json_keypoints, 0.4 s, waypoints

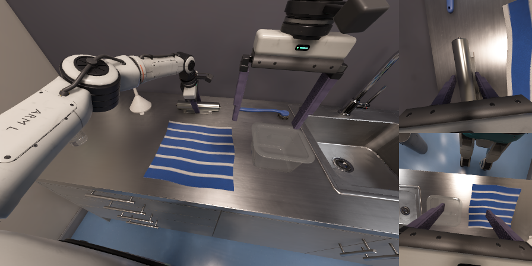R 432 -83 1144, 0 0 -100, 0 100 0, 128. L 742 152 947, 39 -10 -91, -92 -10 -39, 59. Base. Camera 149 17 1349, 69 15 -71, 21 -98 0
{"right": {"points": [431.9, -82.7, 1263.7, 432.1, -156.5, 1143.6, 432.2, -8.5, 1143.8]}, "left": {"points": [694.7, 163.7, 1056.5, 705.6, 148.0, 931.6, 778.5, 156.1, 962.2]}, "base": [0.0, 0.0, 0.000]}

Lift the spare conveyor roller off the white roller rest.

{"right": {"points": [432.2, -82.8, 1263.5, 432.3, -156.6, 1143.4, 432.4, -8.6, 1143.7]}, "left": {"points": [697.1, 162.7, 1050.4, 722.3, 148.7, 931.3, 767.6, 153.8, 950.5]}, "base": [-0.2, 0.1, 0.000]}
